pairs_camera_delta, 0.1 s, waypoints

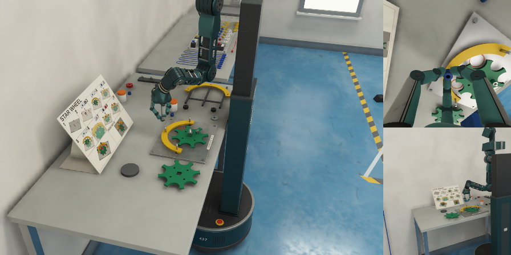R -146 -51 1771, -3 82 56, 97 16 -18, 13, tips 0 -12 152, 13 8 151, -15 9 152. Base. Camera 1053, 2 -83 -56

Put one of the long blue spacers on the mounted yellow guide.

position x=+16 y=+26 z=-3 rotation rx=-0.5 ry=-1.7 rz=-1.8 grip=-13 thumb thumb_x=+0 thumb_y=+12 thumb_z=-6 index index_x=-14 index_y=-6 index_z=-8 middle middle_x=+16 middle_y=-10 middle_z=-9 | base forward=+0 left=+0 turn_left=+0.0
